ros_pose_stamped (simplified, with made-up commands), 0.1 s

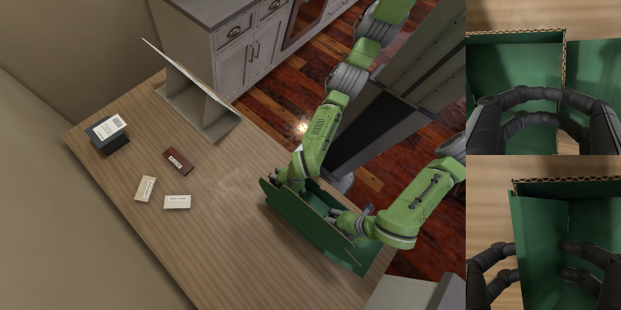R 460 -110 832, 0 0 -100, 1 100 0, 41, tips 19 -29 131, 18 28 130, -18 28 129, -18 -28 130. L 465 94 863, 1 -19 -98, 4 98 -19, 0, tips 18 5 129, 18 -4 129, -18 -6 130, -18 4 129. Base. Camera 767 -116 1625, -31 -27 -91, -69 73 2
right_pose: {position: {x: 0.4602, y: -0.1103, z: 0.8316}, orientation: {x: 0.007, y: 1.000, z: -0.001, w: 0.002}}
right_gripper: {position: 0.0410}
right_thumb: {thumb_x: 0.0186, thumb_y: -0.0289, thumb_z: 0.1308}
right_index: {index_x: 0.0184, index_y: 0.0281, index_z: 0.1298}
right_middle: {middle_x: -0.0184, middle_y: 0.0275, middle_z: 0.1292}
right_ring: {ring_x: -0.0184, ring_y: -0.0282, ring_z: 0.1300}
left_pose: {position: {x: 0.4655, y: 0.0938, z: 0.8631}, orientation: {x: 0.021, y: 0.995, z: -0.094, w: 0.007}}
left_gripper: {position: 0.0000}
left_thumb: {thumb_x: 0.0181, thumb_y: 0.0053, thumb_z: 0.1288}
left_index: {index_x: 0.0184, index_y: -0.0042, index_z: 0.1289}
left_middle: {middle_x: -0.0184, middle_y: -0.0057, middle_z: 0.1298}
left_ring: {ring_x: -0.0184, ring_y: 0.0040, ring_z: 0.1294}
base: {forward: 0.0000, left: 0.0000, turn_left: 0.000}

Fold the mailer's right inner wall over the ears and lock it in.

right_pose: {position: {x: 0.4610, y: -0.1091, z: 0.8310}, orientation: {x: 0.007, y: 1.000, z: -0.001, w: 0.002}}
right_gripper: {position: 0.0389}
right_thumb: {thumb_x: 0.0186, thumb_y: -0.0269, thumb_z: 0.1297}
right_index: {index_x: 0.0184, index_y: 0.0261, index_z: 0.1288}
right_middle: {middle_x: -0.0184, middle_y: 0.0265, middle_z: 0.1292}
right_ring: {ring_x: -0.0184, ring_y: -0.0232, ring_z: 0.1280}
left_pose: {position: {x: 0.4655, y: 0.0937, z: 0.8571}, orientation: {x: 0.022, y: 0.995, z: -0.098, w: 0.001}}
left_thumb: {thumb_x: 0.0182, thumb_y: -0.0103, thumb_z: 0.1173}
left_index: {index_x: 0.0184, index_y: 0.0197, index_z: 0.1101}
left_middle: {middle_x: -0.0184, middle_y: 0.0213, middle_z: 0.1087}
left_ring: {ring_x: -0.0184, ring_y: -0.0217, ring_z: 0.1085}
base: {forward: 0.0000, left: 0.0001, turn_left: 0.000}
